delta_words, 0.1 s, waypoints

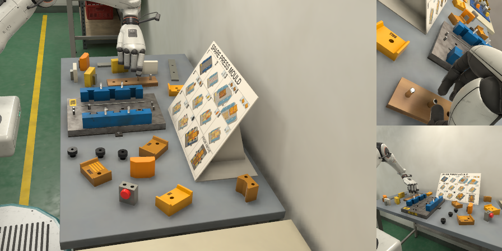R -161 706 1543, 0 100 -5, 17 -5 -98, 9, tips 24 45 154, 25 89 157, 9 62 105, -14 57 94, -30 56 85. Base. Camera 750, 3 52 85, 100 -6 0

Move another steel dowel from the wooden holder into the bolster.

R right 1 down 25 near 3 tipaway 0 open 1t500499500i500499499m500500500r500500500l500500500 B500500500
